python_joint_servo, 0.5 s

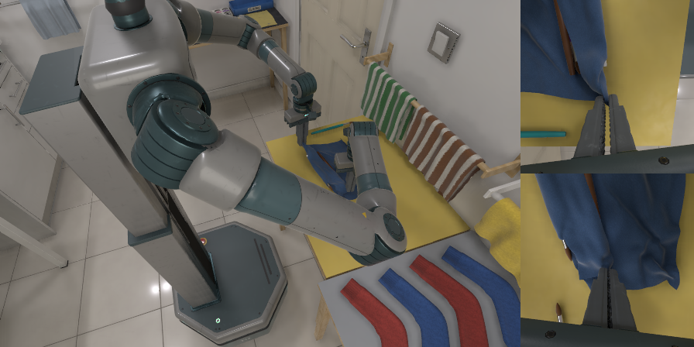R joints 49 23 -77 94 52 -88 -9, 542 -76 792, 1 0 -100, 97 -24 1, 2. L joints 56 40 -90 114 57 -82 -6, 464 179 818, -1 0 -100, -99 -13 1, 7. Torso joints 826. Base. Camera 132 -585 1641, 12 63 -77, 95 -30 -9
right.servo_j([0.859, 0.399, -1.337, 1.646, 0.911, -1.541, -0.148])
right.gripper.move(0.002)
left.servo_j([0.973, 0.705, -1.562, 1.998, 0.996, -1.426, -0.108])
left.gripper.move(0.007)
torso.move(0.826)
base.move(0.000, 0.000, 0.000)

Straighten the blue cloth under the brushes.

right.servo_j([0.877, 0.426, -1.343, 1.731, 0.934, -1.578, -0.175])
right.gripper.move(0.004)
left.servo_j([0.968, 0.710, -1.564, 2.003, 0.990, -1.424, -0.105])
left.gripper.move(0.006)
